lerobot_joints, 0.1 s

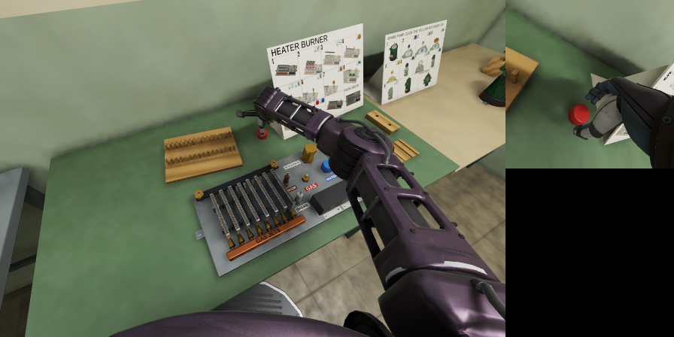R joints 76 8 -86 54 47 -60 56, 668 2 42, -1 0 -100, 100 0 -1, 50, tips 13 7 104, 20 70 105, 5 70 105, -8 33 55, -18 33 50. Torso joints 641. Base. Camera 125 3 533, 59 4 -81, 6 -100 0
{"j1.pos": 75.6, "j2.pos": 8.0, "j3.pos": -85.6, "j4.pos": 53.7, "j5.pos": 47.3, "j6.pos": -59.7, "j7.pos": 55.6, "grip.pos": 63, "thumb_x.pos": 12.8, "thumb_y.pos": 7.4, "thumb_z.pos": 104.5, "index_x.pos": 20.3, "index_y.pos": 70.5, "index_z.pos": 105.1, "middle_x.pos": 5.3, "middle_y.pos": 70.5, "middle_z.pos": 105.1, "ring_x.pos": -7.8, "ring_y.pos": 33.2, "ring_z.pos": 55.1, "little_x.pos": -17.6, "little_y.pos": 33.0, "little_z.pos": 50.1, "t1.pos": 640.7, "forward.pos": 0.0, "left.pos": 0.0, "turn_left.pos": 0.0}

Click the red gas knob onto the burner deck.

{"j1.pos": 75.4, "j2.pos": 8.1, "j3.pos": -85.7, "j4.pos": 53.8, "j5.pos": 46.9, "j6.pos": -59.4, "j7.pos": 56.0, "grip.pos": 63, "thumb_x.pos": 12.6, "thumb_y.pos": 7.5, "thumb_z.pos": 104.5, "index_x.pos": 20.3, "index_y.pos": 70.3, "index_z.pos": 105.0, "middle_x.pos": 4.8, "middle_y.pos": 70.1, "middle_z.pos": 105.5, "ring_x.pos": -7.9, "ring_y.pos": 33.6, "ring_z.pos": 54.4, "little_x.pos": -17.4, "little_y.pos": 33.1, "little_z.pos": 50.1, "t1.pos": 640.7, "forward.pos": 0.0, "left.pos": 0.0, "turn_left.pos": 0.0}
